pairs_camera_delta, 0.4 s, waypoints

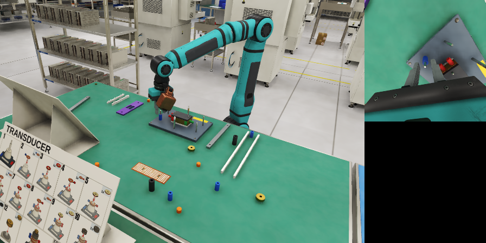R -106 -52 1258, -7 86 51, 86 -21 46, 29. Camera 1460, 6 -86 -50

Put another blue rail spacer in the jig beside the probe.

position x=+70 y=-30 z=-34 rotation rx=+0.2 ry=-2.9 rz=-1.7
